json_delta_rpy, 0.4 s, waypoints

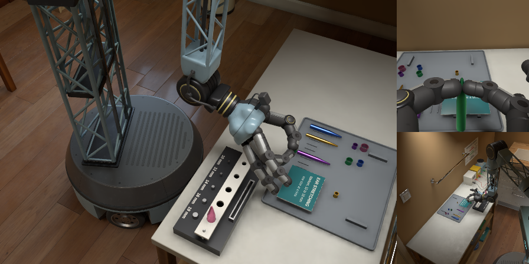R 567 -508 129, 85 -36 -39, -42 -91 -7, 0, tips 0 -14 158, 30 95 176, 0 9 160, -30 95 176. Base. Camera 406 -1126 881, -7 66 -75, 100 10 0

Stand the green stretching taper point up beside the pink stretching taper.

{"arm": {"position": {"x": -126.5, "y": -65.6, "z": 26.3}, "rotation": {"roll": -8.9, "pitch": -12.1, "yaw": -23.6}, "thumb": {"thumb_x": 0.0, "thumb_y": 6.5, "thumb_z": -3.9}, "index": {"index_x": 0.0, "index_y": 0.1, "index_z": -0.1}, "middle": {"middle_x": 0.0, "middle_y": -10.6, "middle_z": -6.0}, "ring": {"ring_x": 0.0, "ring_y": -0.1, "ring_z": 0.1}}, "base": {"forward": 0.2, "left": 0.0, "turn_left": 0.0}}
